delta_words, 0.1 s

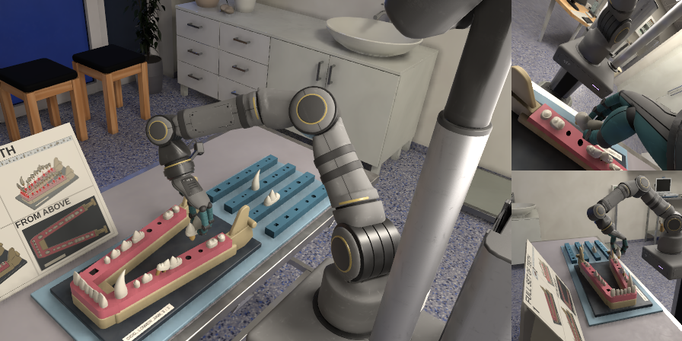R -79 647 776, 1 100 0, 62 0 -78, 17, tips 12 23 104, 20 53 105, 5 54 105. Base. Camera 1608, 4 54 84, 100 -7 0

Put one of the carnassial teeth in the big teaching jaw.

R left 8 down 33 near 9 ccw 5 tipleft 1 close 15t501508498i499496499m500497499 B500500500
